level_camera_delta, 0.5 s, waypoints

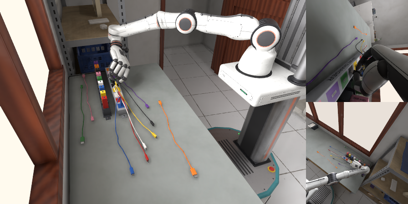R -218 597 962, -44 76 -48, 69 -6 -72, 0, tips 25 51 154, 26 82 157, 9 62 93, -14 58 83, -30 58 75. Base. Camera 651, 0 61 80, 100 0 0

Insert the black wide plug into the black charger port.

R500497500496507508500t502512493i502487493m500502497r499502497l500501497 B500500500
